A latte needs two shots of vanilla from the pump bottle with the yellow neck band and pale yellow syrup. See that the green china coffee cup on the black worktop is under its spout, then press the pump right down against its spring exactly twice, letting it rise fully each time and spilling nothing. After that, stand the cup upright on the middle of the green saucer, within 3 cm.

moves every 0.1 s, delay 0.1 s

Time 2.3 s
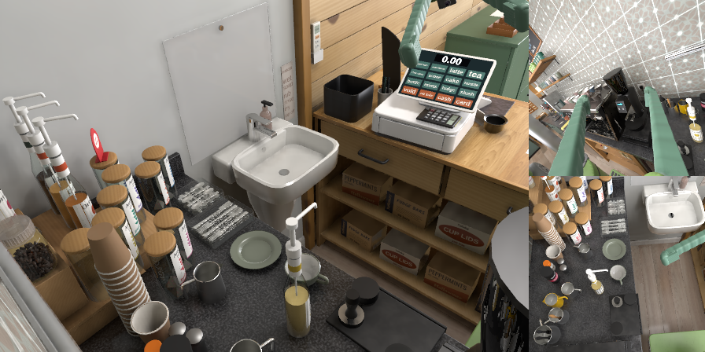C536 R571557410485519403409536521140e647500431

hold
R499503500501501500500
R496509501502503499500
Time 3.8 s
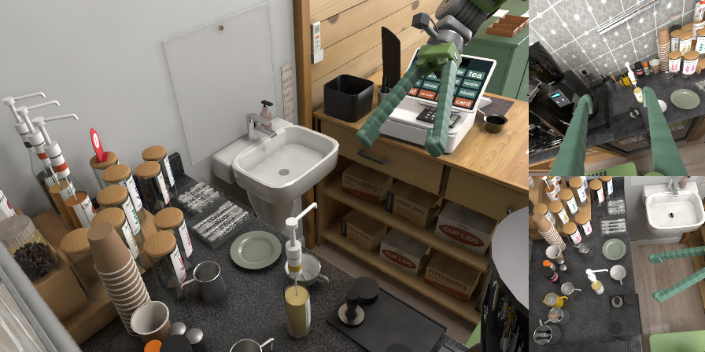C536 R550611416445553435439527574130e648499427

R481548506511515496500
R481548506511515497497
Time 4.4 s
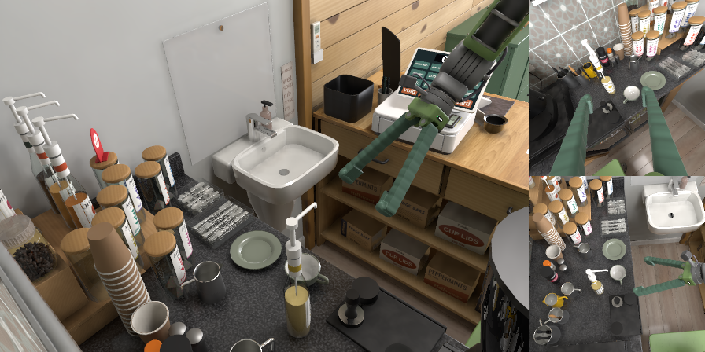C536 R537643421434569470469512594127e637502424

R487531504509513497500
R486534503507510498497
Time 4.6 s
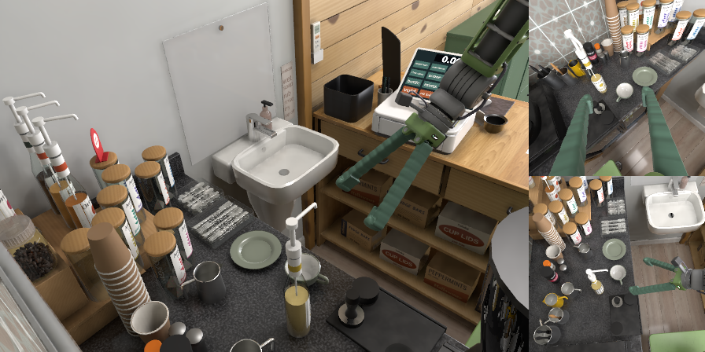C536 R535650422433572481478505598127e632504421

R483539502505507499500
R480544501
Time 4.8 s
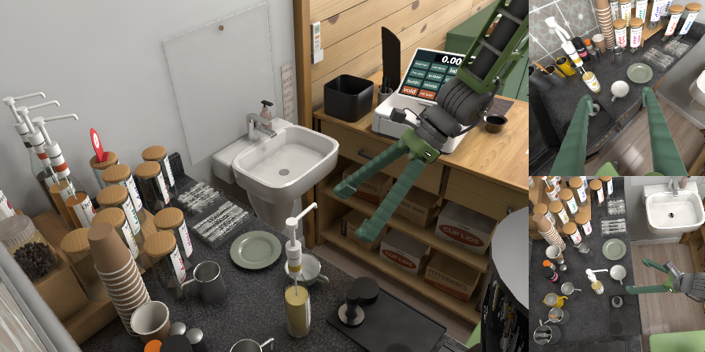C536 R531658422434574489485501599127e625507420

R479543500
R480539500
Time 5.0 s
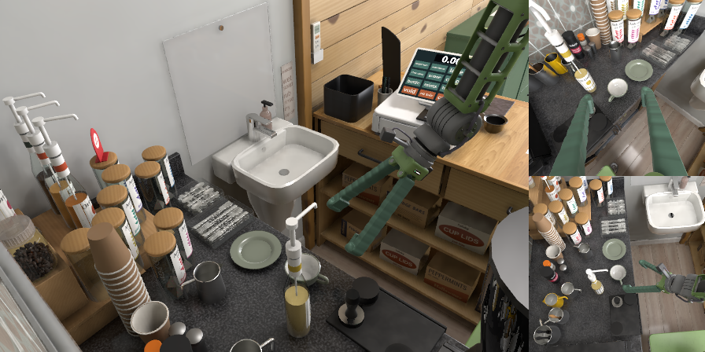C536 R527669422434575491487500599124e616514420

R485531499
R490520498
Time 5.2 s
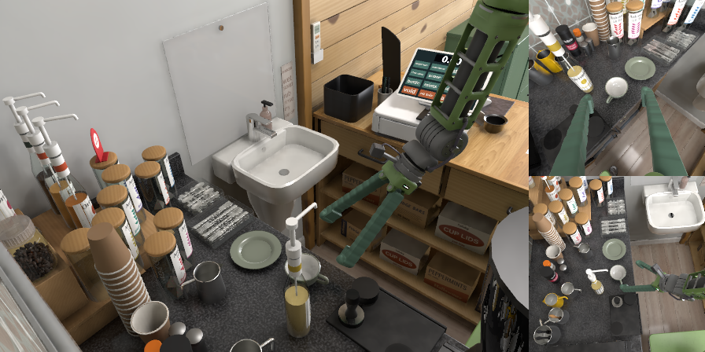C536 R523677422434575491487500599124e608522422

R494510499
R497503500
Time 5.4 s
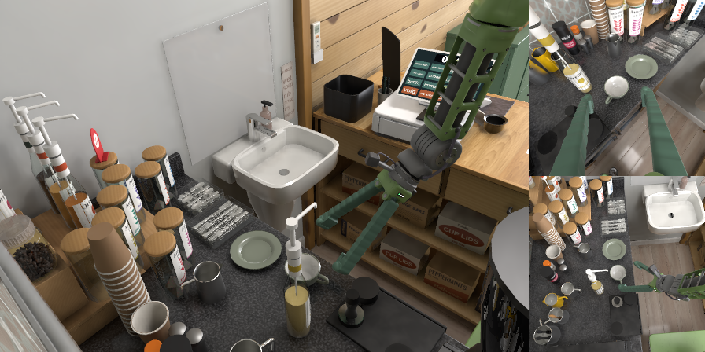C536 R521681422434574491487500599124e603527422

hold
hold
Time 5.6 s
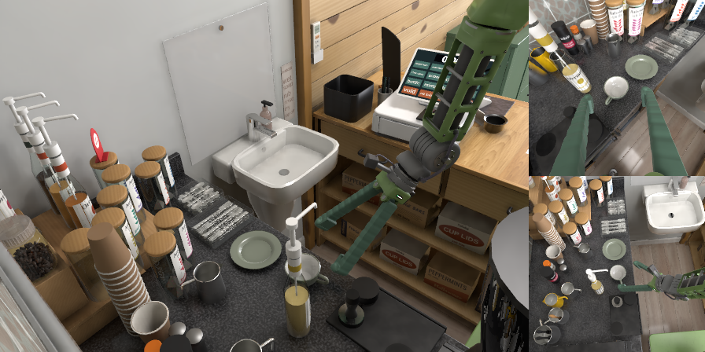C536 R521681422434574491487500599124e603527422

R497503500
R492507499500500500492
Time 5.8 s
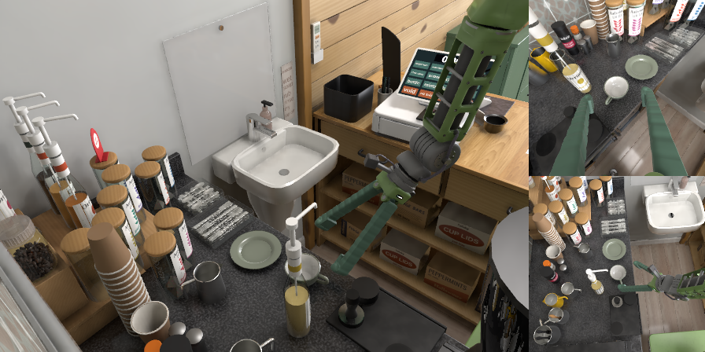C536 R520681422434574491487500599124e602528422

R486514498
R481519498500500500487
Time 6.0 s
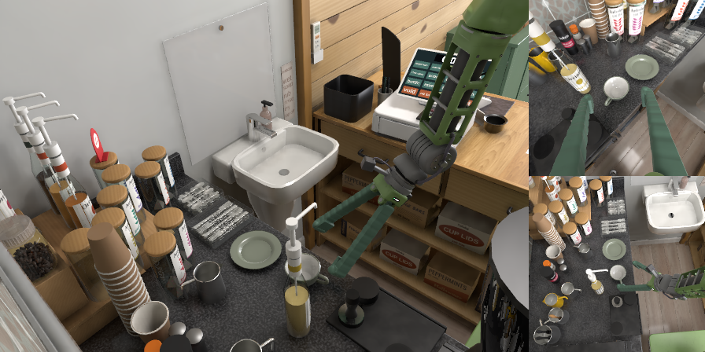C536 R517684422434574491487500599124e600531422

R480520497
R481519497500500500488
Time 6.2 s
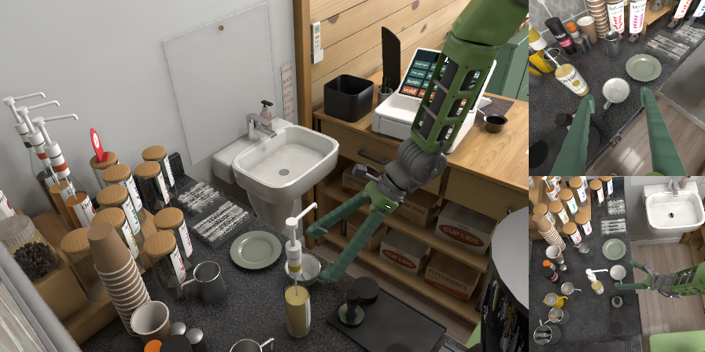C536 R513689421434574491487500599111e596535422

R484517498
R486516498
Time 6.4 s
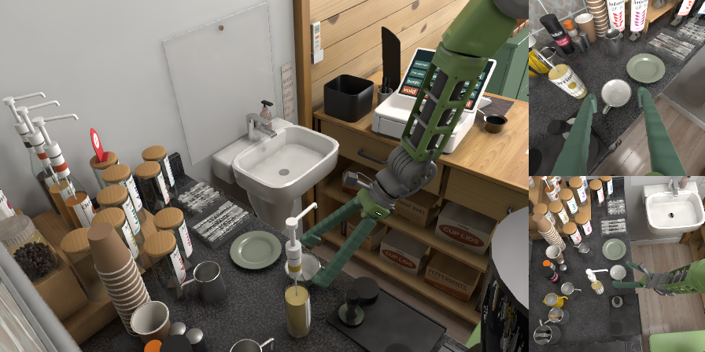C536 R509693421434575491487500599107e593540421

R488512498
R492509499
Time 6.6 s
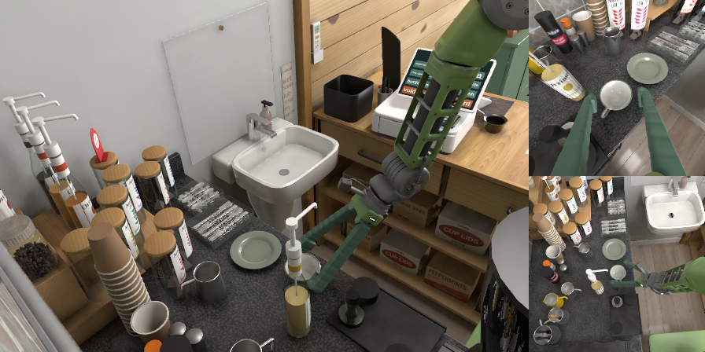C536 R506696420434575491487500599107e591543421

R496504499
R500501500500500500497
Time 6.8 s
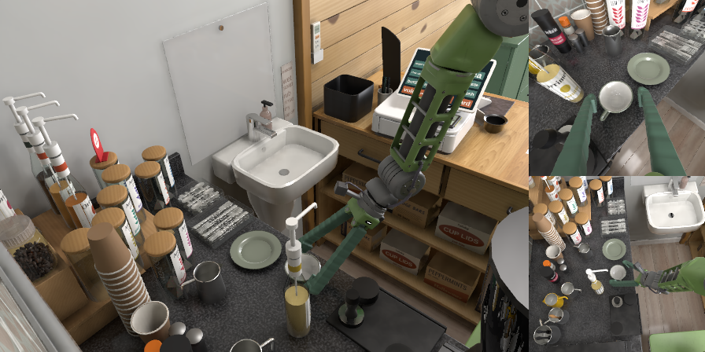C536 R505697420434575491487500599107e591544421

R500499500
R500500500500500500467
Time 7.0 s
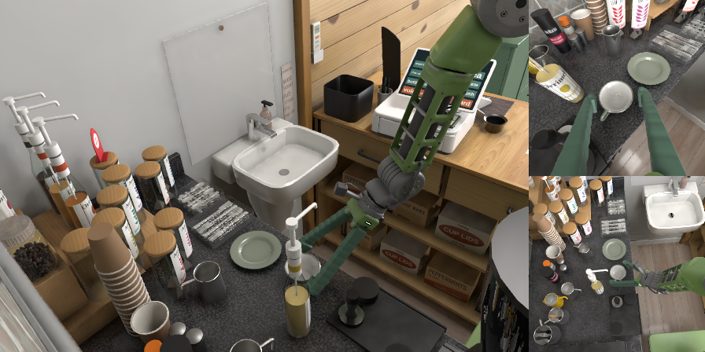C536 R505697420434574491487500599107e590544421

hold
hold
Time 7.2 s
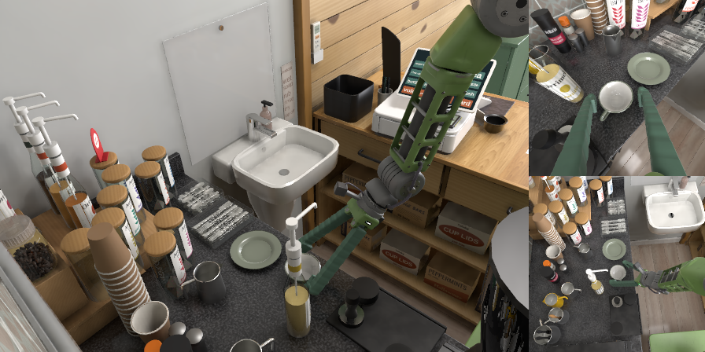C536 R505697420434575491487500599107e590544421

hold
hold
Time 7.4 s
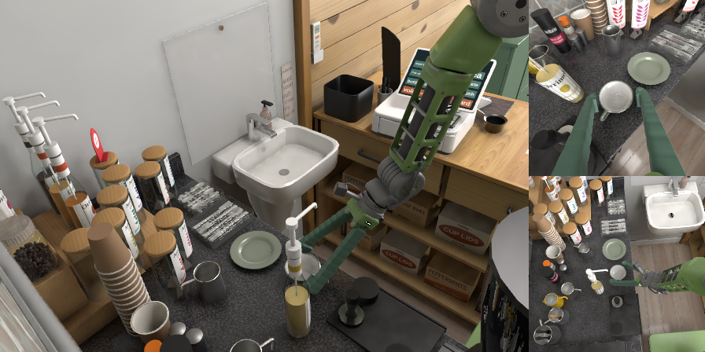C536 R505697420434574491487500599089e590544421

hold
hold
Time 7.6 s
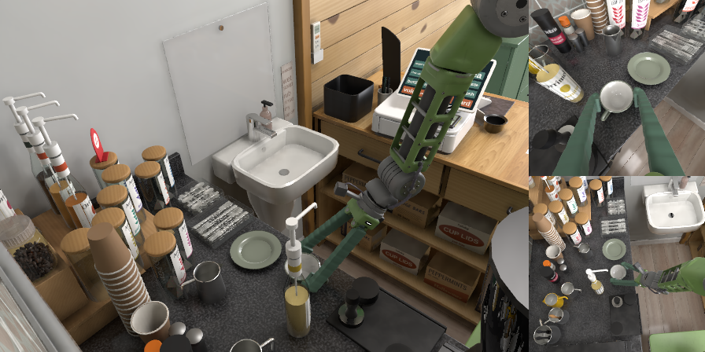C536 R505697420434574491487500599085e590544421

hold
hold
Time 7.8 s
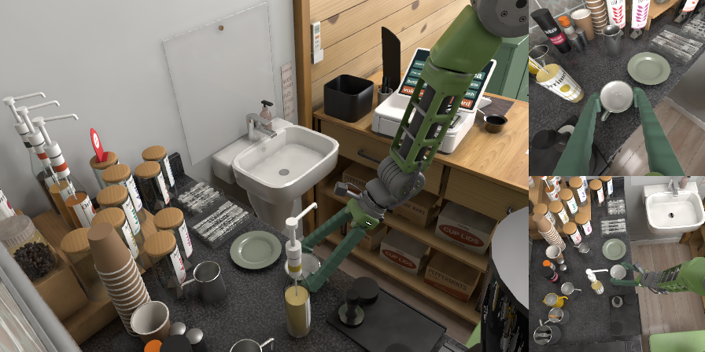C536 R505697420434574491487500599084e590544421

hold
hold
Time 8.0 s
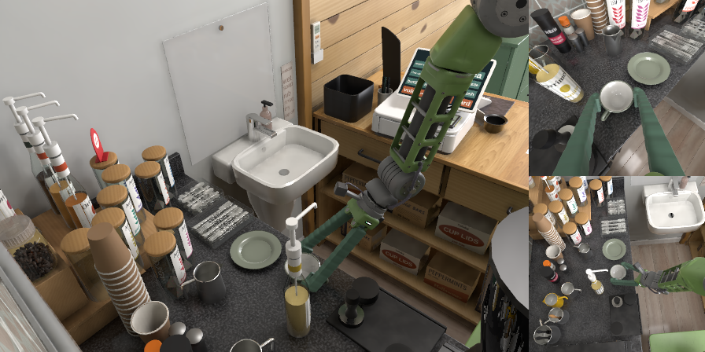C536 R505697420434574491487500599084e590544421

hold
R500494499
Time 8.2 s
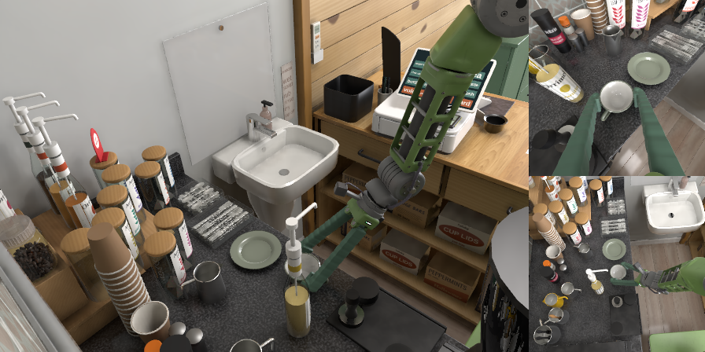C536 R505697420434574491487500599084e590544421

R500488498
R501485495500497500500
